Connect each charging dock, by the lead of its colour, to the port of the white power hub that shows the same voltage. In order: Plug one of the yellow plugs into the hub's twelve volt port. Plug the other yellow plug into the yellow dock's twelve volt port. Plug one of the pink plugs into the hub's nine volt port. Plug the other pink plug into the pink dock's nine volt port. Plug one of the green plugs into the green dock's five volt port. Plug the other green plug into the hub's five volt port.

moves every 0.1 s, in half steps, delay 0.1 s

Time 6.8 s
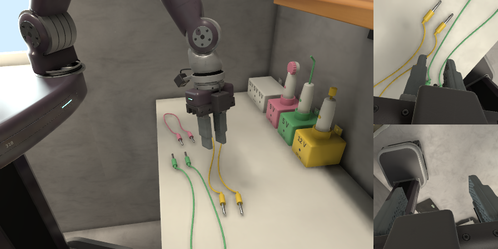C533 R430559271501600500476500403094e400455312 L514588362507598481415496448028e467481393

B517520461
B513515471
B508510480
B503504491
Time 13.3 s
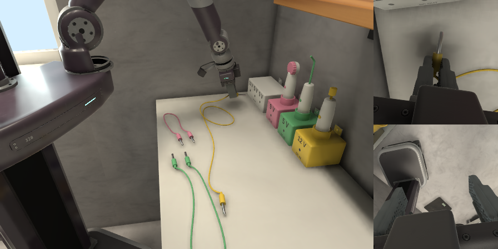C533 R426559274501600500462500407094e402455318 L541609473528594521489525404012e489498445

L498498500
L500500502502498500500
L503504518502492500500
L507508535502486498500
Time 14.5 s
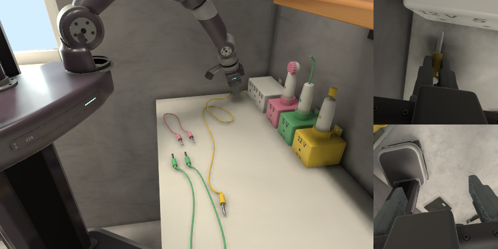C533 R426559274501600500462500407094e402455318 L547615491525592531512529405012e491511451

L523496503
L523496503500500498500
L525498502
L527498504
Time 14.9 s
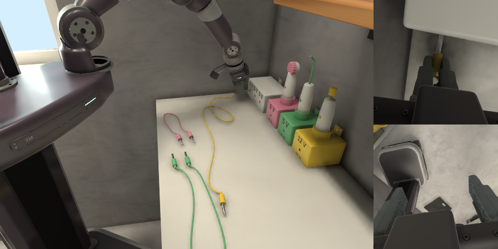C533 R426559274501600500462500407094e402455318 L552615491525592532513529405013e493513451

L525498504
L523498503
L523498505
L527498506
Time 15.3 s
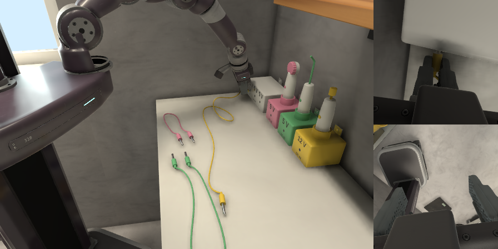C533 R426559274501600500462500407094e402455318 L556615492524592532513529405013e495516451

L525498504
L523498505
L523498505
L527498506
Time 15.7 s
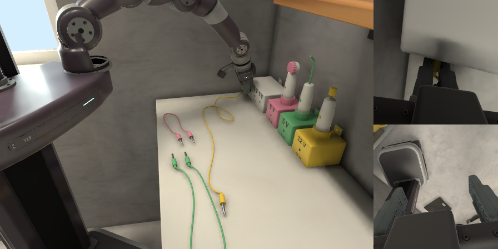C533 R426559273501600500462500407094e402455318 L558614492523592531512529405013e497518451

L531498506
hold
L533498507
hold
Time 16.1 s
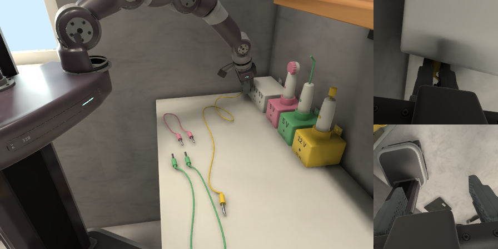C533 R425559273501600500462500407094e402455318 L558614492521593531513529405013e497519451

hold
hold
L512498502
L496498501
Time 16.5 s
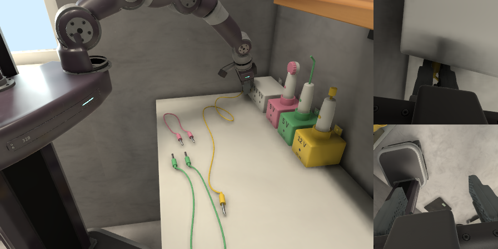C533 R425559273501600500462500407094e402455318 L558614492521593531512529405013e498520451

L492498499
hold
hold
hold
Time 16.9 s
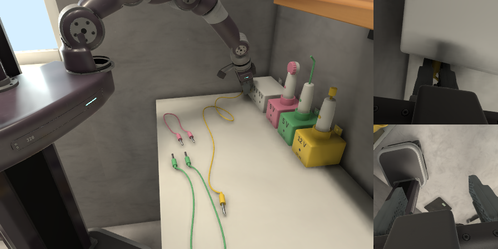C533 R427559274500600500462500407094e402455318 L558615492524592532512530405013e496517451

L494496499500500498515
hold
hold
hold
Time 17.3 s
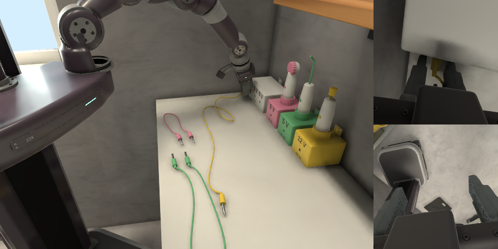C533 R426559274500600500462500407094e402455318 L557614492525592532513529405028e496516451

L498494498
L491476491500504502500
L481454479498510502500
L470450450496520503500
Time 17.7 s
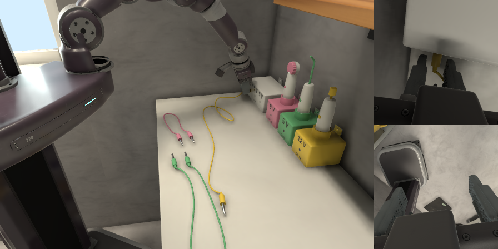C533 R427559274500600500462500407094e402455318 L556611491525592531511529405028e495514451

L464460418497528505500
L465476398495534505500
L467488388495534505500
L469496385495534505500
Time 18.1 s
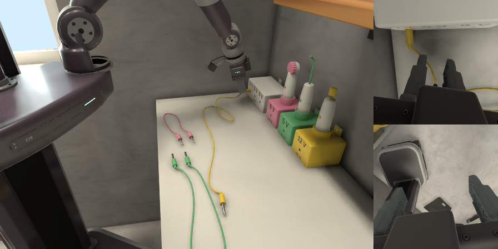C533 R426559274500600500462500407094e402455318 L550604474529593523490527404028e491501444

L469498383493536507500
L467498384493536507500
L467498386493538505500
L467500386493538505500
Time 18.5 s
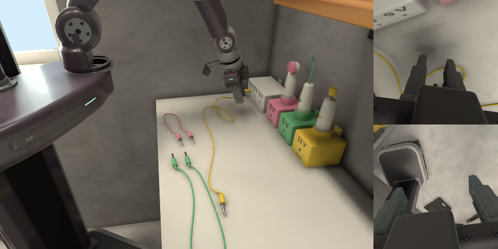C533 R426559274500600500462500407094e402455318 L544604450529595512465522409028e489493435

L467502386493538505500
L467504382493538507500
L467504382495538507500
L467502382495536505500
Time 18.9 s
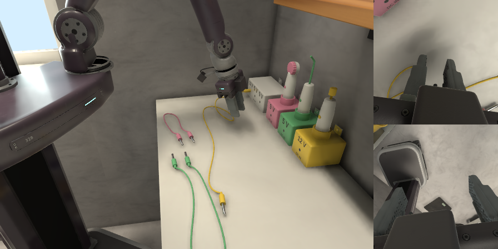C533 R426559274500600500462500407094e402455318 L538605426527596500441517421028e489489425

L467502382493534505500
L467504382493534505500
L467504384493534505500
L467506386493532505500
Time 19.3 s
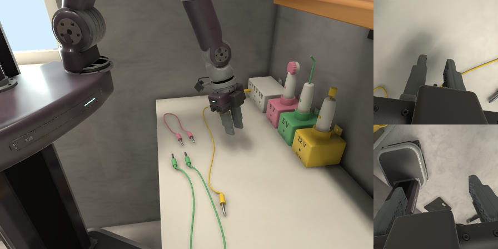C533 R426559273500600500462500407094e402455318 L531606401523597490423512438028e485490413

L465506384493532505500
L467506384495532505500
L467506386495532505500
L466508388493532505500e492518445
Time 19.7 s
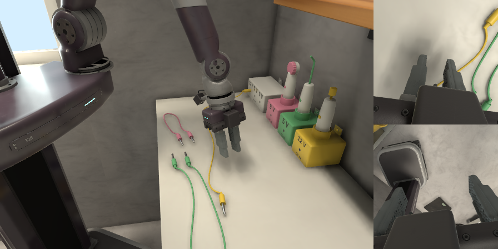C533 R426559273500600500462500407094e402455318 L525608377517597483410508457028e482492402

L466506392493532505500e493518451
L473506409492526503500e494518456
L478504432494520503500
L489500463496512503500
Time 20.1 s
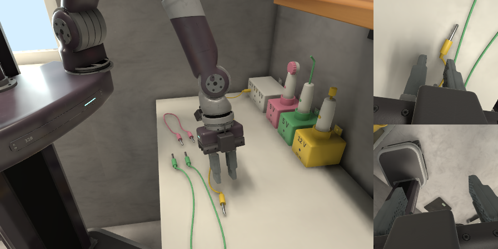C533 R426559273500600500462500407094e402455318 L519610357510597476403504475028e481495391

hold
hold
hold
L498504500498510500500
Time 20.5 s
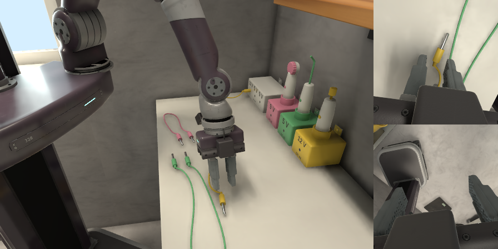C533 R426559273501600500462500407094e402455318 L518610354508597475402503479028e481496388

L496508501496520501496
L494512501494524503500
L494514503494526503500
L496518503496520503500
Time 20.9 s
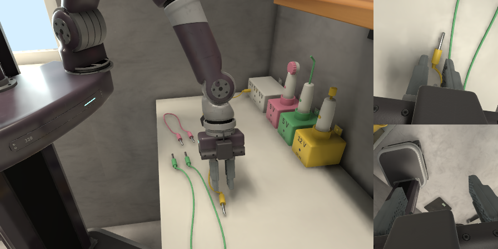C533 R426559273501600500462500407094e402455318 L517612353503596472400501492024e481499390

L498520502498510500500
L496522503
L496522503
L498524500500500500500
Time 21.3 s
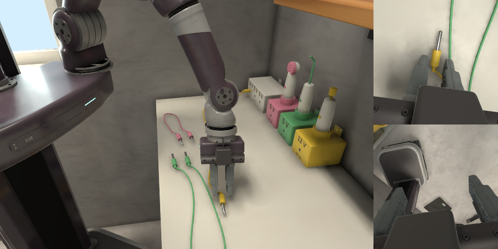C533 R426559273501600500462500407094e402455318 L517617354500596470400500500024e483504390

L500522500
L498512502
L498502502
hold
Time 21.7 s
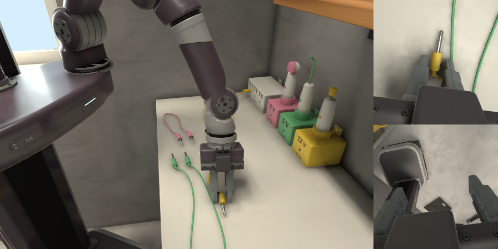C533 R426559273500600500462500407094e402455318 L517621353500596470400500500024e484508389

L498498502500500500476
hold
hold
hold
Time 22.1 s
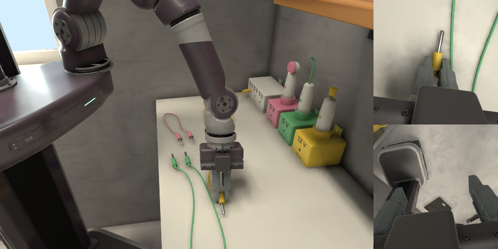C533 R426559273501600500462500407094e402455318 L517621353500596471400500500013e484507389

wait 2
L500478502502490502500
L500456502505478505500
L507444507507464509500
L516446514510452513500
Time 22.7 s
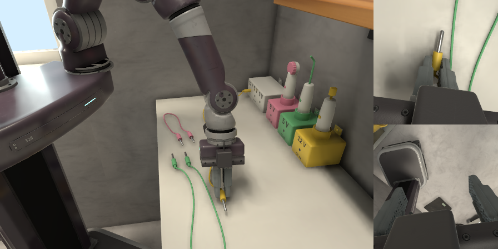C533 R426559273500600500462500407094e402455318 L517616354501596472400499492013e483503389

L538458523512446516500
L555472530514444516500
L559484534514442516500
L557490532512442512500
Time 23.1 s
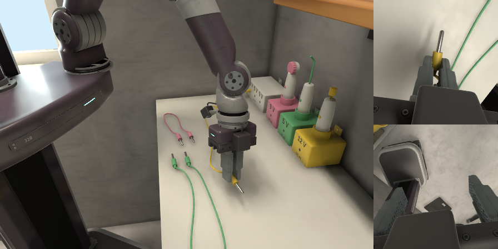C533 R426559273501600500462500407094e402455318 L524607358499598481411491456013e487497390

L557496530506442501500
L559498528502444488500
L563500527501444480500
L567502529499444478500
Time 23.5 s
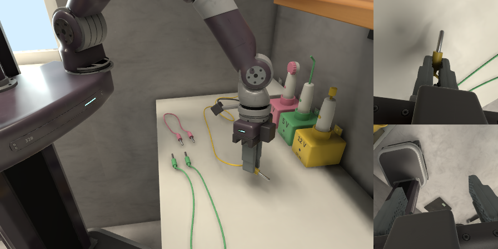C533 R426559273501600500462500407094e402455318 L537607364504599487437492422013e491499392

L569506528499444478500
L569508528499446480500
L554504523500456484500
L537502517498466486500
